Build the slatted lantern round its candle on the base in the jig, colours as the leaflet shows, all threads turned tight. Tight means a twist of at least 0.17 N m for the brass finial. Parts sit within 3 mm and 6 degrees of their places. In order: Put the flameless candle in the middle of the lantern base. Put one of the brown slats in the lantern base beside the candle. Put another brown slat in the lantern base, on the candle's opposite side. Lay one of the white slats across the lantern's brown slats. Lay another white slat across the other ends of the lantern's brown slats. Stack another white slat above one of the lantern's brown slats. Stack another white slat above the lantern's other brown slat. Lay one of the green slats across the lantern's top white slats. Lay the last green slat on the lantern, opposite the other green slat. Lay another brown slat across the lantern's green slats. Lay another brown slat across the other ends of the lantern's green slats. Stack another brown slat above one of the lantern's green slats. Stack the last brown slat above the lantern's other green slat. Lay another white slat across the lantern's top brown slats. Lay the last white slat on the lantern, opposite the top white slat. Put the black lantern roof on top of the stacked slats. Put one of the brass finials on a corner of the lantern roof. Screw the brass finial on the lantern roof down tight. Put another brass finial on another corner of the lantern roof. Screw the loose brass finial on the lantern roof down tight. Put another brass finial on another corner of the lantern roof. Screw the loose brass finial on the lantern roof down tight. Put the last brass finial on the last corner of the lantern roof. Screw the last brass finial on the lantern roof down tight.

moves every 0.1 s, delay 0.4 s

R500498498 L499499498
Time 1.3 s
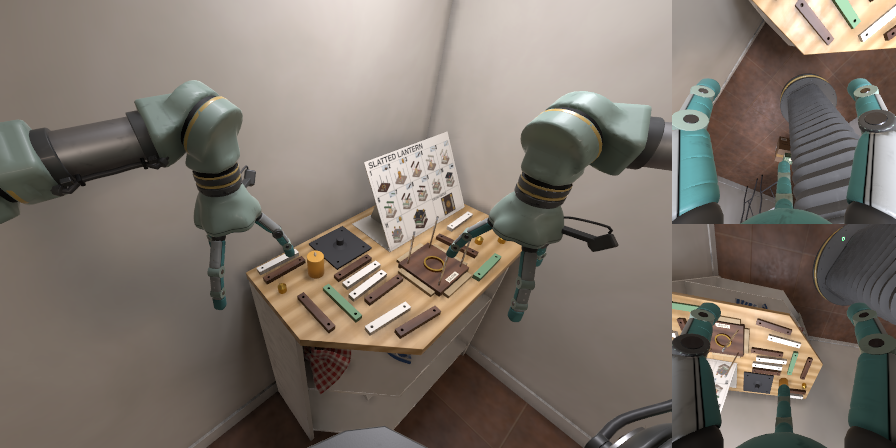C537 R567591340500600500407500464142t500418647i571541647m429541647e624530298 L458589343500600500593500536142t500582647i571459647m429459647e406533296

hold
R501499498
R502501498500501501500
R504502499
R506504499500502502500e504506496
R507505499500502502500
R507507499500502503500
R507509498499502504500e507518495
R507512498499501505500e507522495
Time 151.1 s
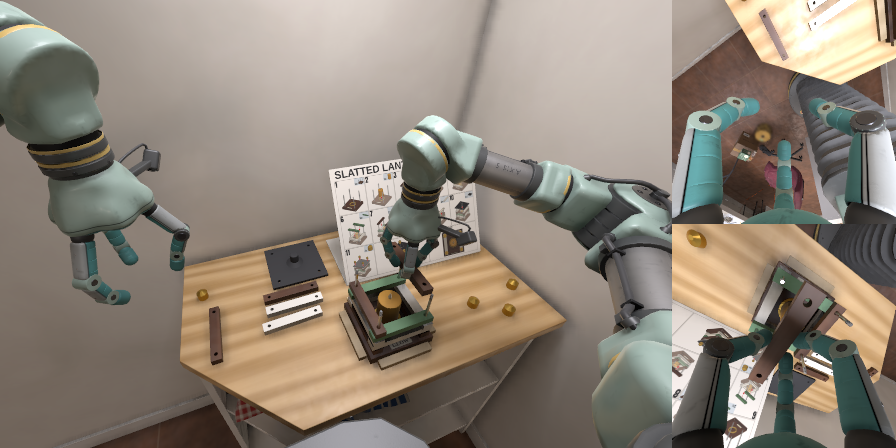C537 R533603356499600500406499465023t500477647i515510645m486511645e596560332 L434570322500600500593500536064t500540647i535480647m466480647e383521274

hold
hold
hold
hold
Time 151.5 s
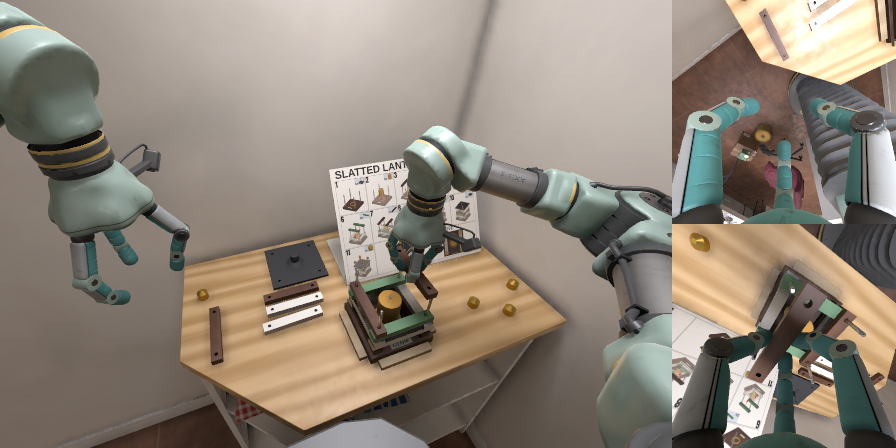C537 R535606357500600500406500466024t500477647i515511645m486510646e599561330 L434570322500600500593500536064t500540647i535480647m466480647e384521274

R498498498
Ri498496498
R498498498
hold
hold
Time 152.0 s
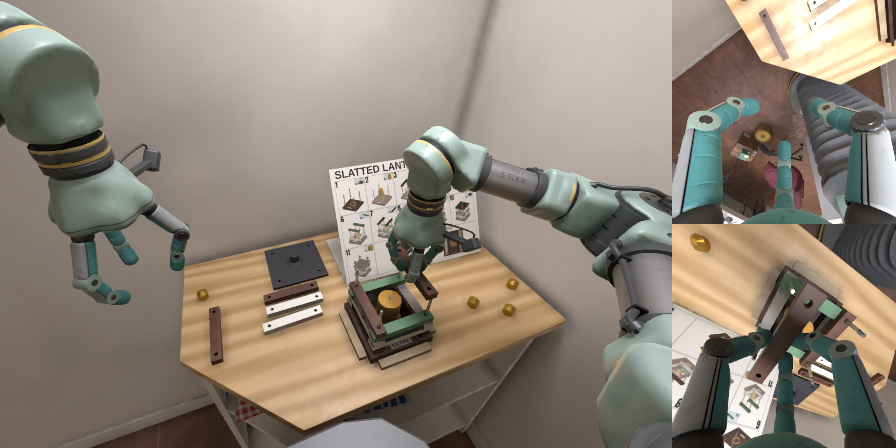C537 R535606357500600500406500466023t500477647i514511646m486511646e599561330 L434570322500600500593500536064t500540647i535480647m466480647e383521274

hold
R501499499
R503500500
R505500501500500501500
R506500501500499501500
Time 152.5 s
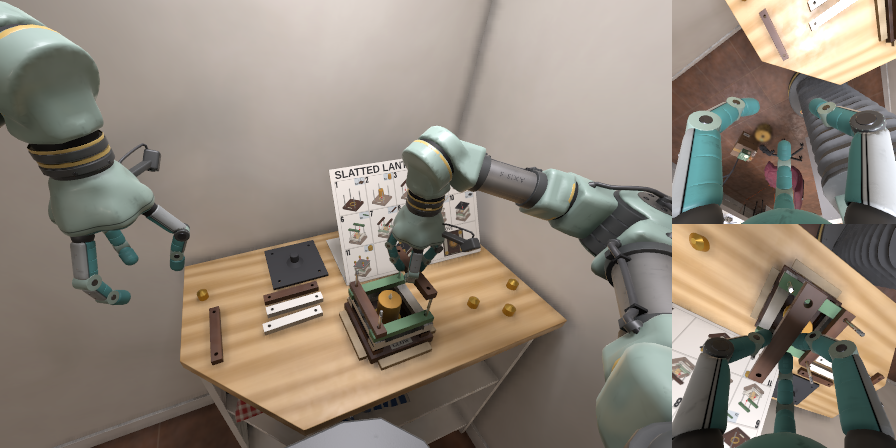C537 R535606357500600500406500466023t500477647i514511645m486511646e599561331 L434570322500600500593500536064t500540647i535480647m466480647e383521274

R506500501i499495499
R505500501500499501500
R505501501i498497499
R503502500
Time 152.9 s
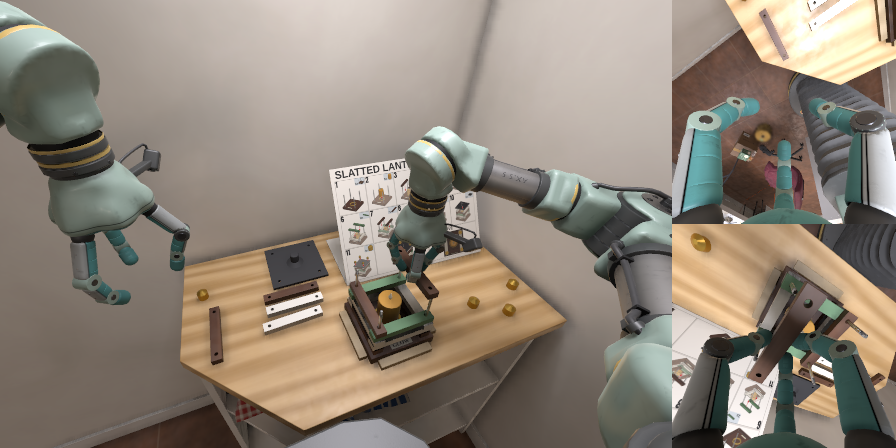C537 R536607357500600500406500465023t500477647i514511645m486511646e600561330 L434570322500600500593500536064t500540647i535480647m466480647e384521274

R501503499
R500504499
R500505499501500500500
R500505499
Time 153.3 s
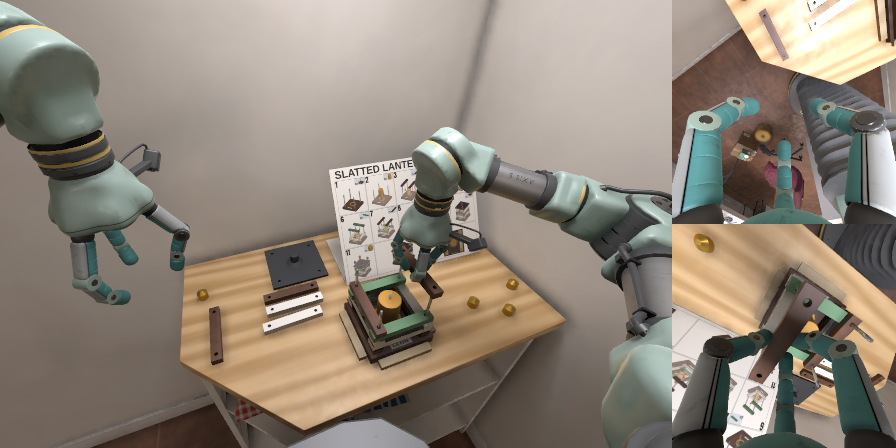C537 R538607358498600500407498464023t500477647i515511645m486511646e602562329 L434570322500600500593500536064t500540647i535480647m466480647e383521274

R499505498
R499505498
R499505498
R499505499
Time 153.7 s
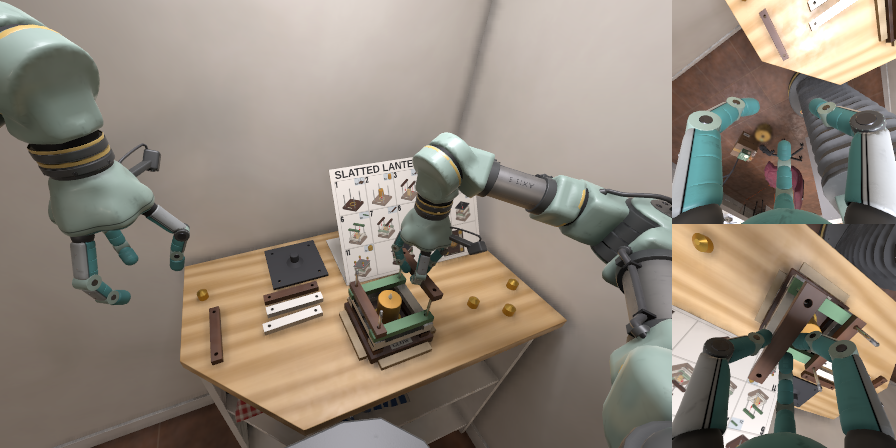C537 R539610358498600500407499464023t500477647i514511645m486511646e602563328 L434570322500600500593500536064t500540647i535480647m466480647e383521274

hold
hold
hold
R500498499499500500500
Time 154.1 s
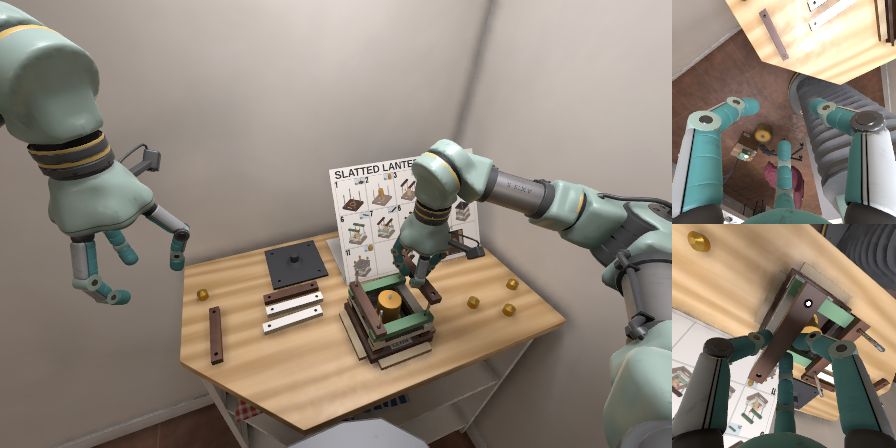C537 R539612358498600501407499464023t500477647i514511645m486511646e602564328 L434570322500600500593500536064t500540647i535480647m466480647e383521274

R500496499497500499500
R500494500495500498500
R499494500496499498500
hold
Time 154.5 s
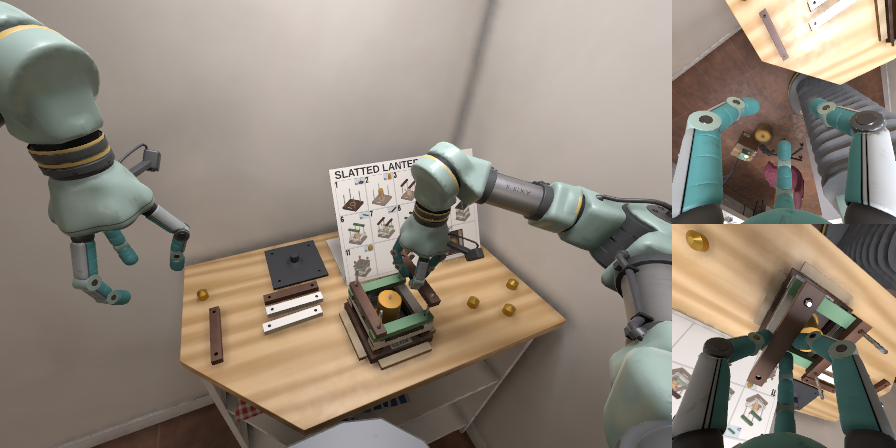C537 R539613358498600501407499464023t500477647i514511645m487511645e602565328 L434570322500600500593500536064t500540647i535480647m466480647e383521274

R500500498
R500503498
R500504498
hold
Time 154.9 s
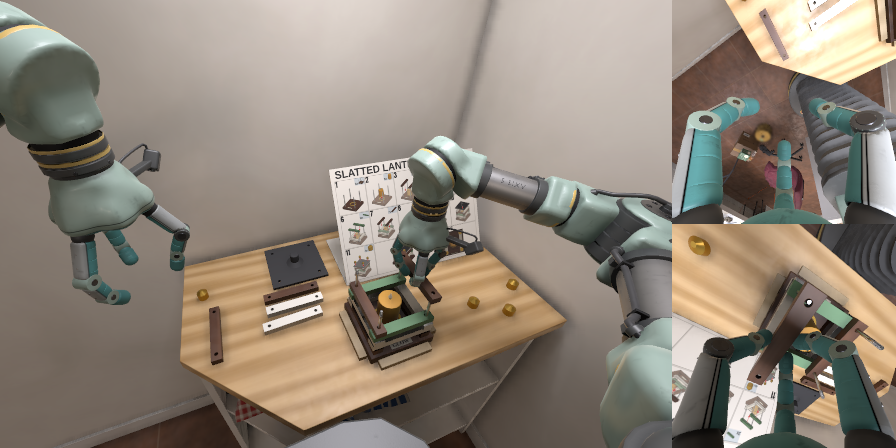C537 R539612359500600496407499464023t500477647i514511645m487511645e601563329 L434570322500600500593500536064t500540647i535480647m466480647e383521274

R499499499500500500500
hold
hold
hold
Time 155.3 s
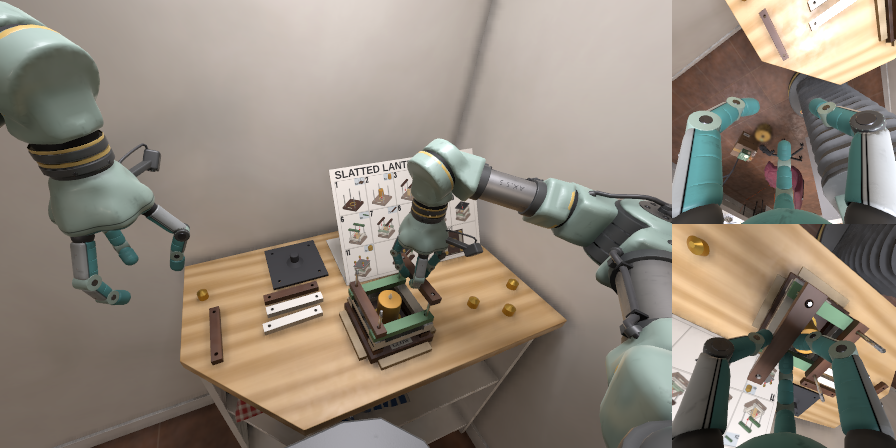C537 R539613358500600495407499464023t500477647i514511645m487511645e601564329 L434570322500600500593500536064t500540647i535480647m466480647e383521274

hold
R500497498501500500500
R499498497
R499501498
R499503498501500500500
hold
R500500498
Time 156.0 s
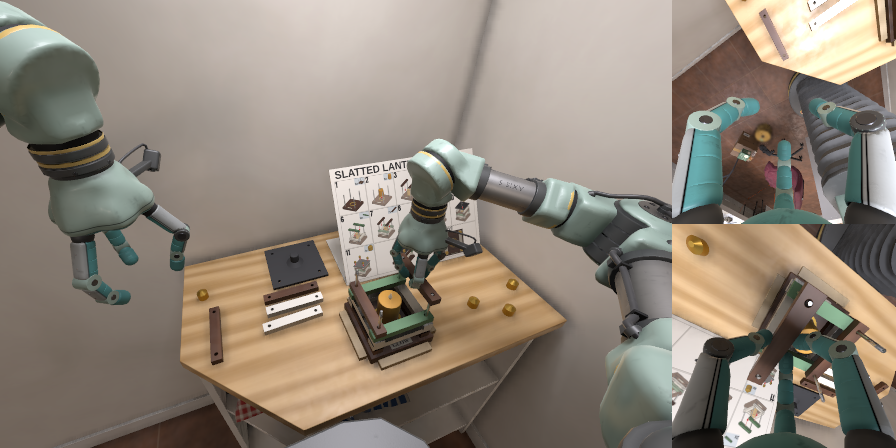C537 R539613358500600496407499464023t500477647i514511645m487511645e601564329 L434570322500600500593500536064t500540647i535480647m466480647e383521274

Ri499495499m503496498
hold
hold
R499509498501500497500
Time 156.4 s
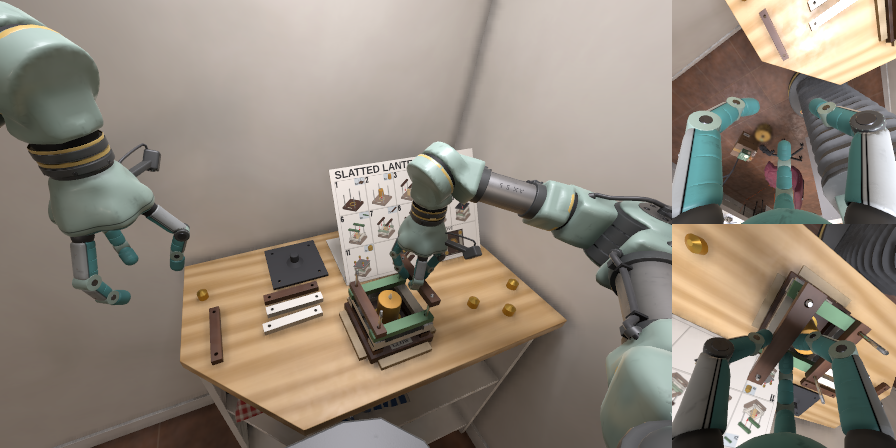C537 R539614358500600497407499464023t500477647i514511645m487511645e601565329 L434570322500600500593500536064t500540647i535480647m466480647e383521274

R498520498503500494500
R497529498502500494500
R498528498
R499519498
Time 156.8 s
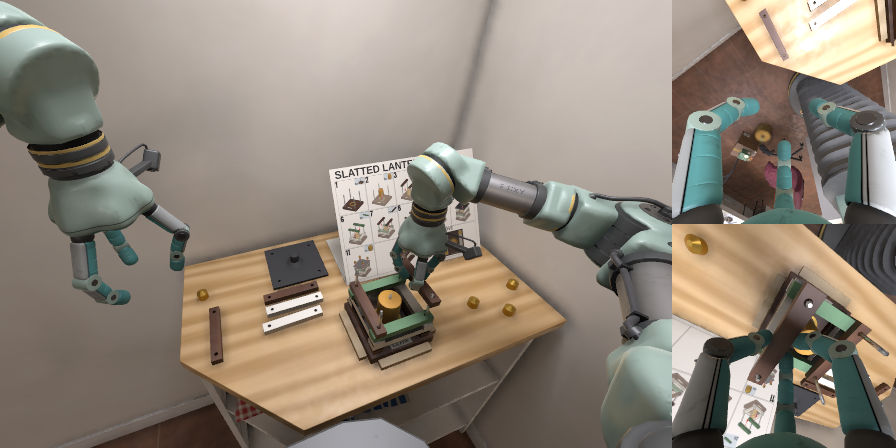C537 R539614358500600497407499464023t500477647i514511645m487511645e601565329 L434570322500600500593500536064t500540647i535480647m466480647e383521274

R500507498501500499500
hold
hold
hold
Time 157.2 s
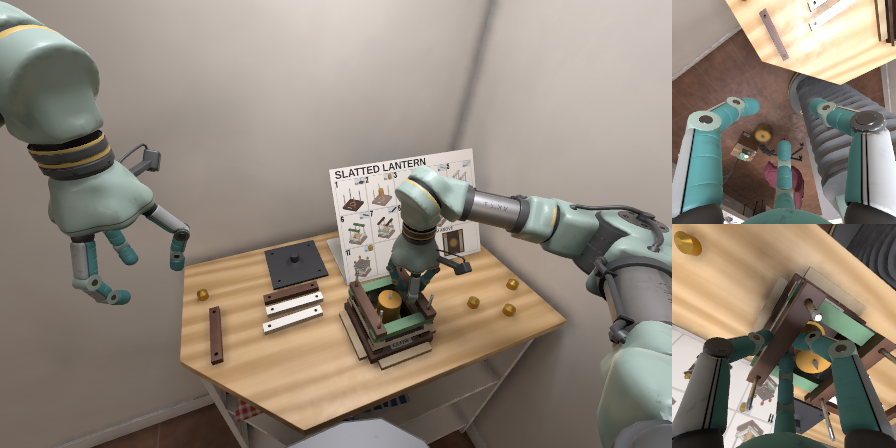C537 R538624358506600499407505464022t500477647i514511645m487511645e599568330 L434570322500600500593500536064t500540647i535480647m466480647e384521274

R499498499t500504499i500498499m501498499
R499495499t500501500i500501500m500500501
R499484499t500499500i501501500m499501500
R498470499t500497499i503501500m497501500
R488456501t500496499i504501500m496502499
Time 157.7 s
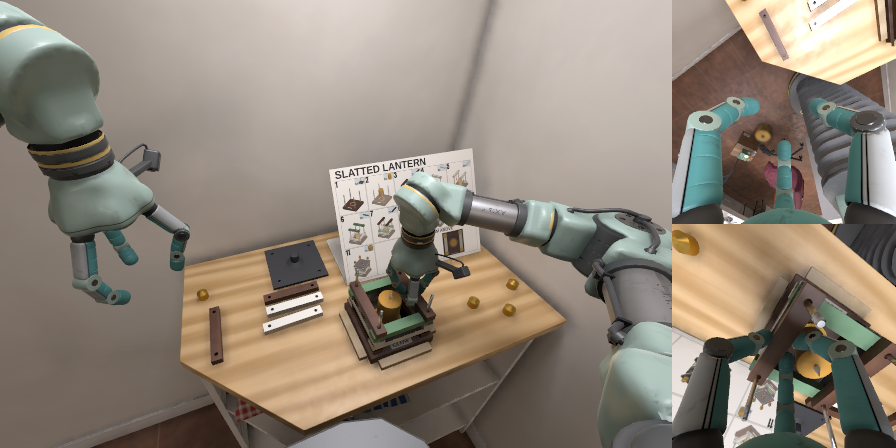C537 R538625358507600499407506464022t500477647i514511645m487511645e599570330 L434570322500600500593500536064t500540647i535480647m466480647e384521274

R474451504t500494500i508503501m491503501
R455463509t500496500i508503501m491503501
R441481513500498500500t500498500i507502501m492502501
R437495514499489500500m495501501
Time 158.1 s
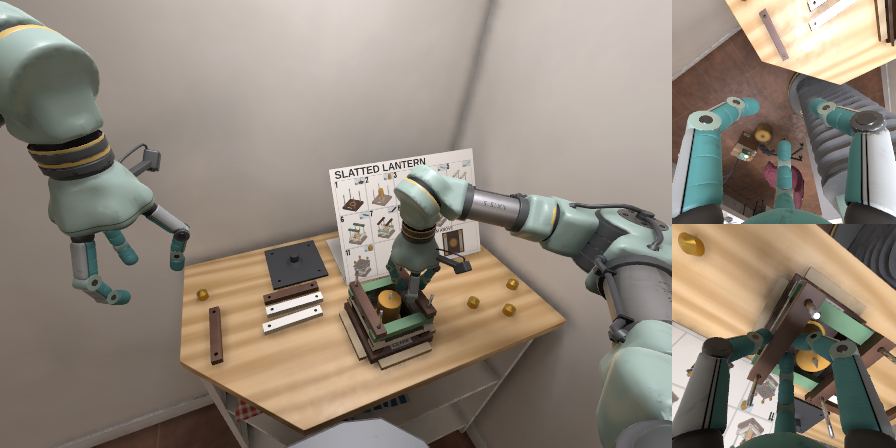C537 R538621358507600499407506464026t500475647i515512645m486512645e598567330 L434570322500600500593500536064t500540647i535480647m466480647e383521274

R440500512499478501500t500501500
R446504510499468502500
R450509509499462503500i501500500
R453515509498459503500
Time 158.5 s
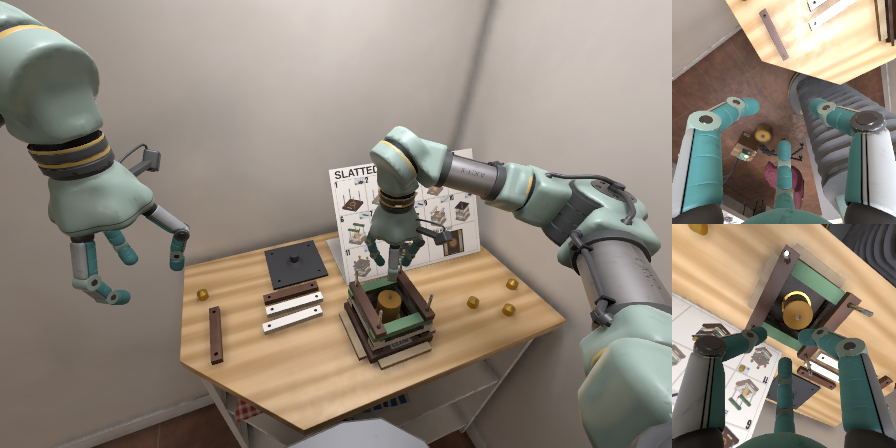C537 R527608361507600499407506464039t500470647i522514646m478514646e585560339 L434570322500600500593500536064t500540647i535480647m466480647e383521274

R455521509499458502500
R457526509499459502500
R460530508499459502500
R463533508499459503500
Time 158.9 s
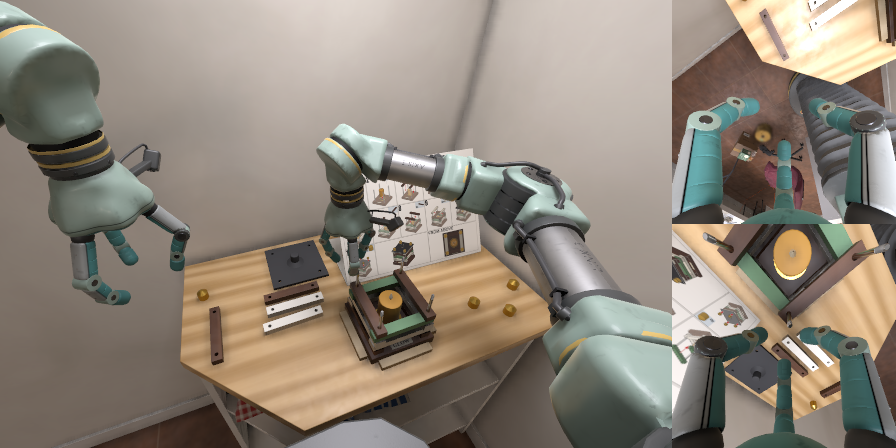C537 R506609365506600499422504438042t500471646i525515646m475515646e567559345 L434570322500600500593500536064t500540647i535480647m466480647e384521273

R465534507500459503500
R469531506500463503500
R473526505501468502500
R480521503501476502500
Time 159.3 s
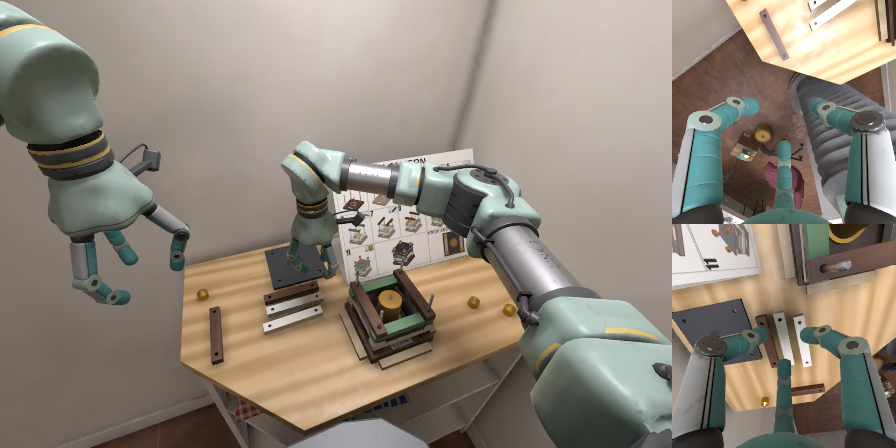C537 R487619370504600499470500405042t500471646i525515646m475515647e551561347 L434570322500600500593500536064t500540647i535480647m466480647e384521274

R485515502501482501500
R492507501500490501500
hold
R501499499
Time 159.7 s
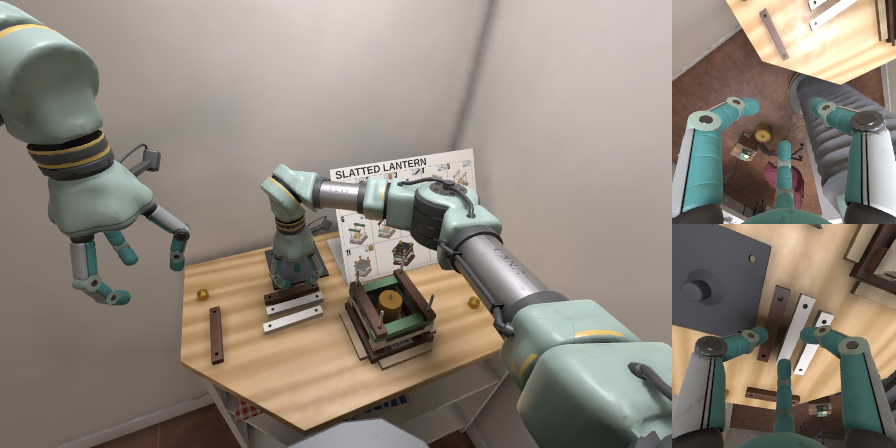C537 R475631373501600499518499402042t500471646i525515646m475515647e539566346 L434570322500600500593500536064t500540647i535480647m466480647e384521274

hold
hold
hold
hold
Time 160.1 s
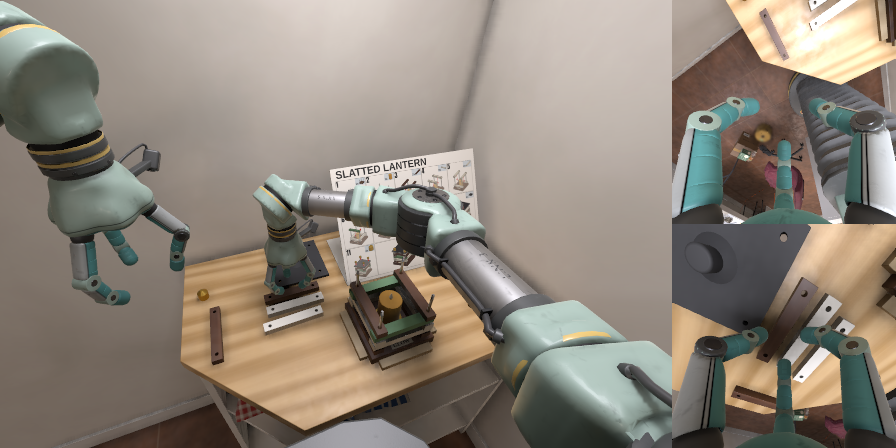C537 R470635374500600500534500406042t500471646i525515646m475515647e535568345 L434570321500600500593500536064t500540647i535480647m466480647e384521274

hold
hold
R502499499
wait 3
R501504499m501499500
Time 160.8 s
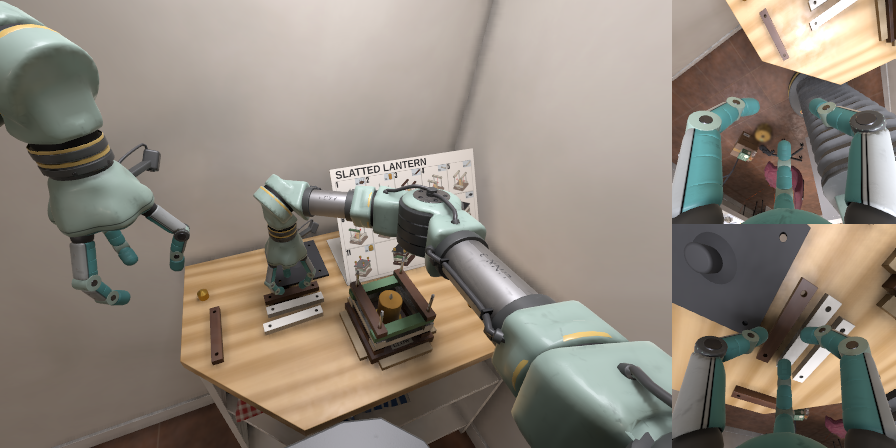C537 R471635374500600500534500406042t500471646i525515646m475515647e535568345 L434570322500600500593500536064t500540647i535480647m466480647e384521274

R501509499t500504499i496497499m505497499
R501515499t500500501i501500500m500499500
R500516499t500500501i500500501m499500500
R500515499t500499501i501501501
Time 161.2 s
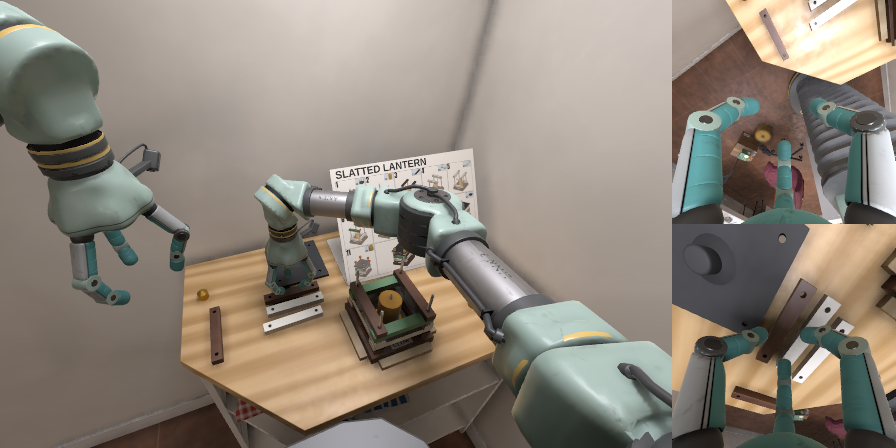C537 R471635374500600500534500406042t500471646i525515646m475515647e535568345 L434570322500600500593500536064t500540647i535480647m466480647e384521274

R501513498
R501509499
R501506499
R501503499
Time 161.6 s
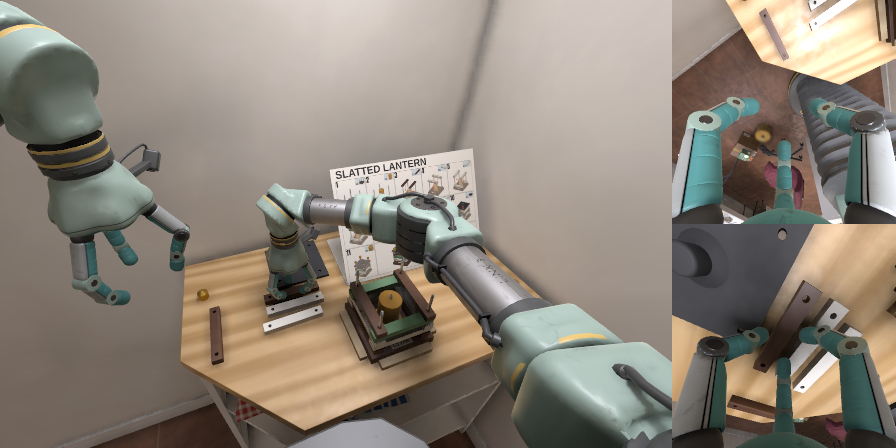C537 R471641374500600500534500406041t500471647i525514647m476514646e535571344 L434570322500600500593500536064t500540647i535480647m466480647e384521274

Rt500499500
Rt500498500
hold
hold
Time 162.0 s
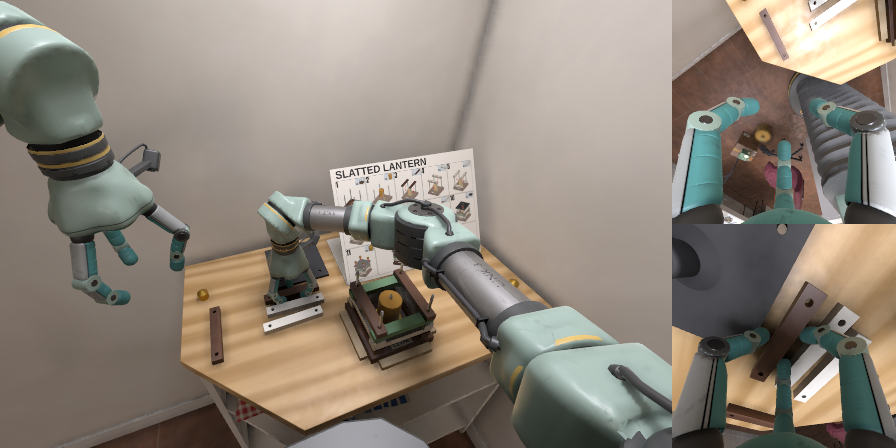C537 R471645374500600500534500406040t500473647i525514647m475514646e534574344 L434570322500600500593500536064t500540647i535480647m466480647e384521274

Rt500502500i497498500m502499500
Rt500510500i491495500m509495500
Rt500503499i496497498m504498499
Rt500506498i492495497m508496497
R500498499t500505497m505496497
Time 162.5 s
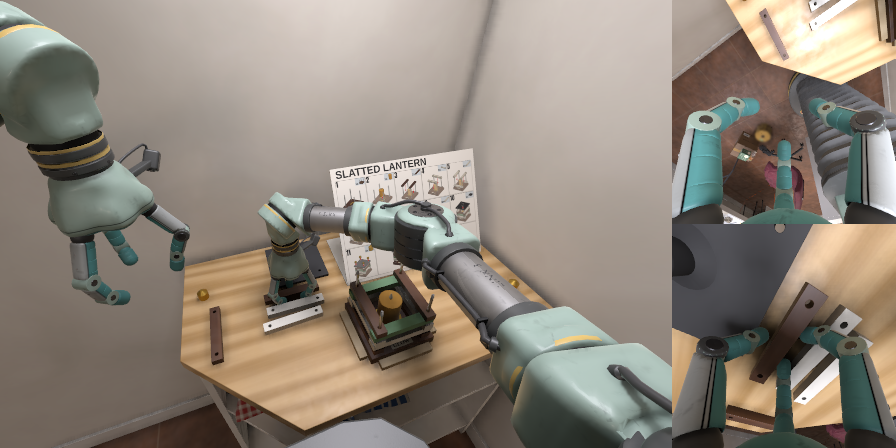C537 R471645374500600500534500406041t500472647i525514647m475514646e534574344 L434570322500600500593500536064t500540647i535480647m466480647e384521274

R501488499t500508498m505496498
R501474498m503496499e500489502
R506457497i498496499m502496499e507479505
R512446496t500506498i496496498m504496498
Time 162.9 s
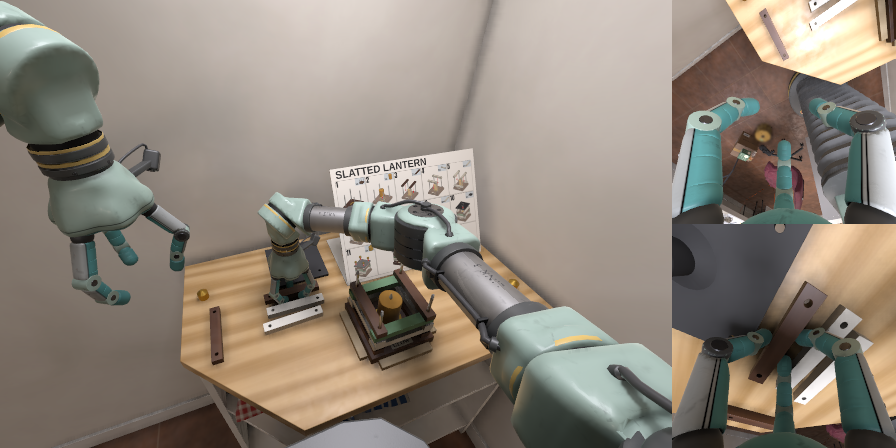C537 R471645374500600500534500406030t500476646i519511646m481512646e534574344 L434570322500600500593500536064t500540647i535480647m466480647e384521274

R526445494
R540450491
R550457489
R554461488
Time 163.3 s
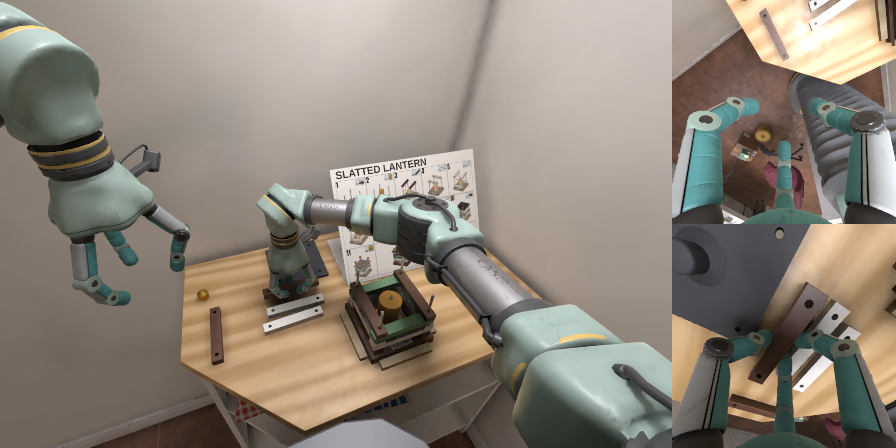C537 R471638373500600500534500406026t500477647i517511645m483511645e536571345 L434571321500600500593500536064t500540647i535480647m466480647e384521273

R555462487
R555463487
R556467487
R558473486i498496499m502496499
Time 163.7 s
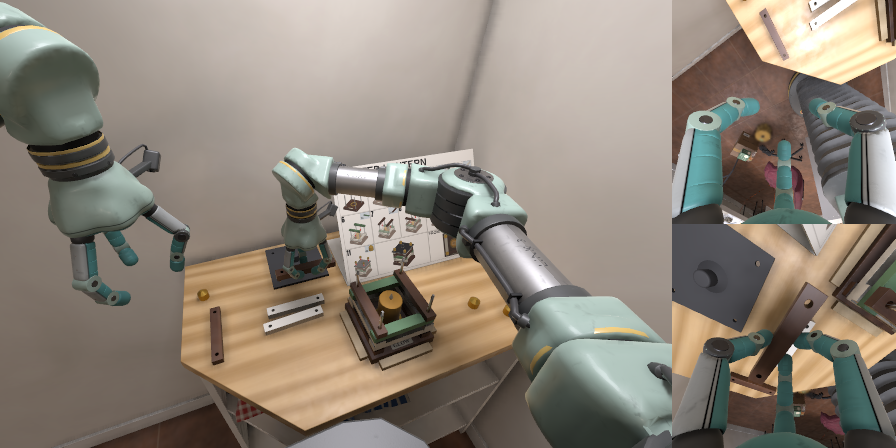C537 R484619371500600500534500406025t500477647i516511645m484511645e551559347 L434571321500600500593500536064t500540647i535480647m466480647e384521274

R555483487
R549494488
R534506492
R519514495500499499500
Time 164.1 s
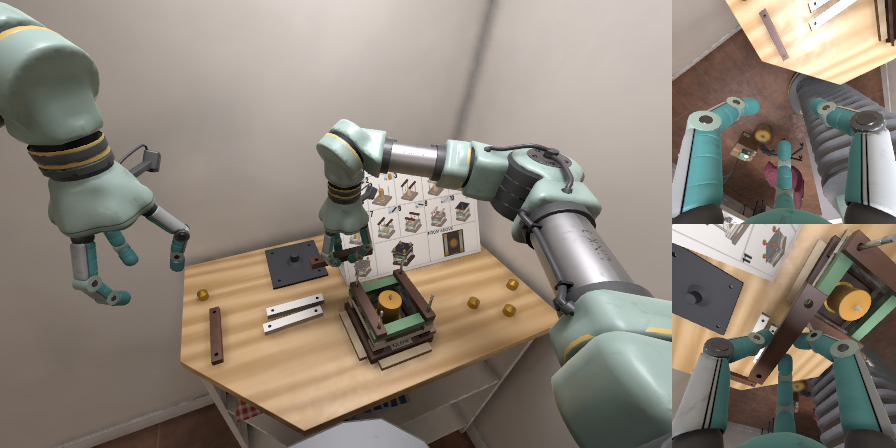C537 R502607367499600500534501406025t500477647i515511645m484511645e571551344 L434570322500600500593500536064t500540647i535480647m466480647e384521274

R507513497
hold
hold
Ri499495499
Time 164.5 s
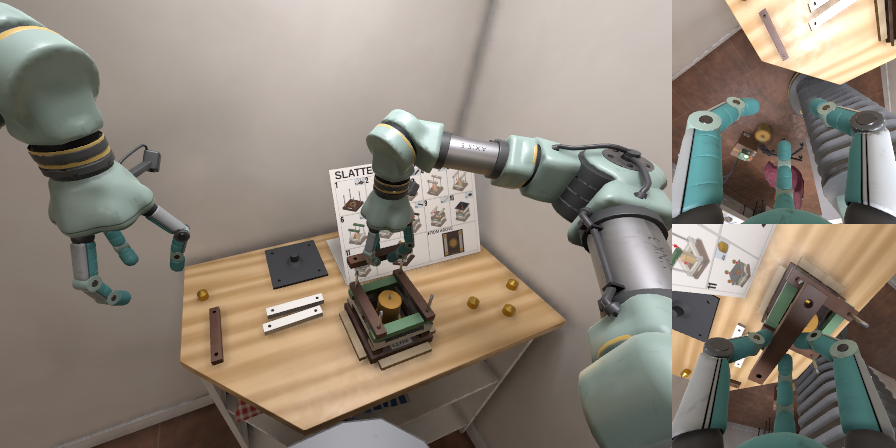C537 R521602363499600500534500406025t500477647i516511645m484511645e588549337 L434570322500600500593500536064t500540647i535480647m466480647e383521274

hold
hold
Ri497497498
hold
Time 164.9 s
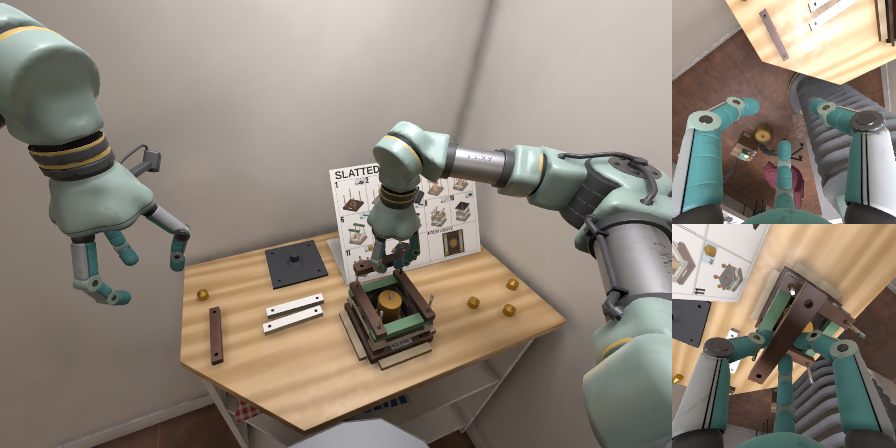C537 R525607362500600500535500406025t500477647i516511645m484511645e590551336 L434571322500600500593500536064t500540647i535480647m466480647e384521274

hold
hold
R498498499
hold
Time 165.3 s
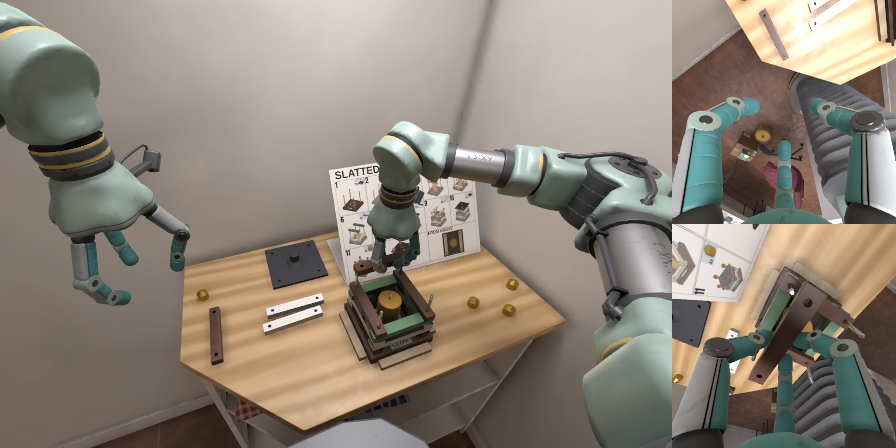C537 R525607362500600500535500406025t500477647i516511645m484511645e590551336 L434570322500600500593500536064t500540647i535480647m466480647e383521274

hold
hold
hold
R499499500
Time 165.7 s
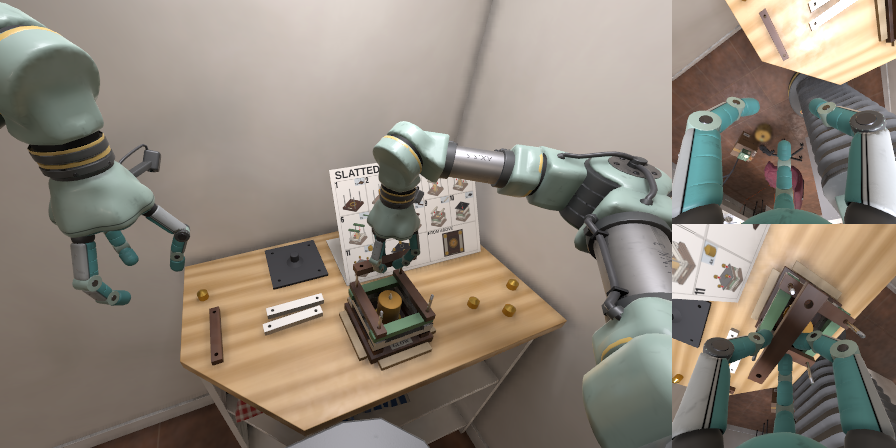C537 R525607362500600500535500406025t500477647i515511645m484511645e590551336 L434570322500600500593500536064t500540647i535480647m466480647e383521274

R498500502500500501500
R498501504
R498501505
R498500505i499496499m503497499
R497501504500499500500
